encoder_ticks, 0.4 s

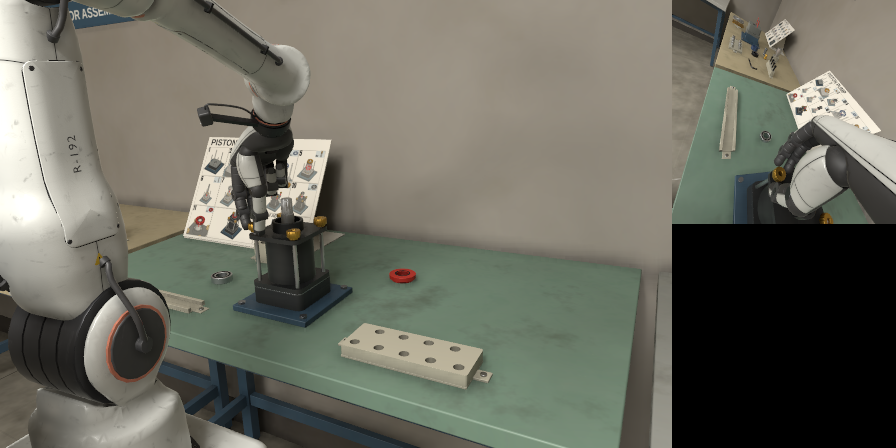R joints -5 -7 119 21 57 -84, 507 150 173, -1 -1 -100, 59 81 -2, 27, tips 23 41 177, 34 91 178, 9 90 178, -14 61 81, -32 59 74. Torso joints 406. Base. Camera -225 -462 432, 82 49 -28, 50 -86 -5
1994,1965,3403,2287,2701,1092,27,23,41,177,34,91,178,9,90,178,-14,61,81,-32,59,74,406,0,0,2048

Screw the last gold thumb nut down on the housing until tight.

1994,1960,3405,2286,2703,1093,27,22,42,177,34,91,178,9,91,178,-14,58,93,-30,55,83,406,0,0,2048
